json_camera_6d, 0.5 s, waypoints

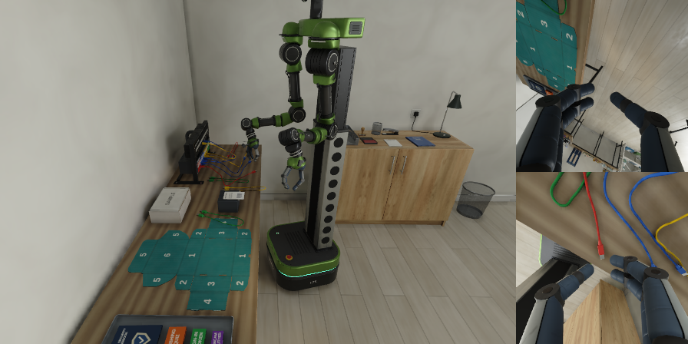R -33 -93 1933, 0 87 50, -63 -39 67, 23, tips 0 -20 146, 12 20 147, -12 20 146. L 156 68 1343, -24 97 4, 93 21 30, 22, tips 0 20 146, 12 -19 147, -12 -19 147. Base. Camera 1706, -1 -89 -46
{"right": {"position": [-0.033, -0.093, 1.933], "rotation": [-0.777, 0.315, -0.545, -0.630, -0.387, 0.674], "gripper": 0.023, "thumb": [0.000, -0.020, 0.146], "index": [0.012, 0.020, 0.147], "middle": [-0.012, 0.020, 0.146]}, "left": {"position": [0.156, 0.068, 1.343], "rotation": [-0.279, -0.110, 0.954, 0.931, 0.213, 0.297], "gripper": 0.022, "thumb": [0.000, 0.020, 0.146], "index": [0.012, -0.019, 0.147], "middle": [-0.012, -0.019, 0.147]}, "base": [0.000, 0.000, 0.000]}

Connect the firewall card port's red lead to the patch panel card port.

{"right": {"position": [-0.035, -0.008, 1.976], "rotation": [-0.741, 0.380, -0.553, -0.670, -0.374, 0.642], "gripper": 0.023, "thumb": [0.000, -0.021, 0.146], "index": [0.012, 0.020, 0.147], "middle": [-0.012, 0.020, 0.147]}, "left": {"position": [0.155, 0.068, 1.343], "rotation": [-0.279, -0.110, 0.954, 0.931, 0.213, 0.297], "gripper": 0.022, "thumb": [0.000, 0.020, 0.146], "index": [0.012, -0.019, 0.147], "middle": [-0.012, -0.019, 0.147]}, "base": [0.000, 0.000, 0.000]}
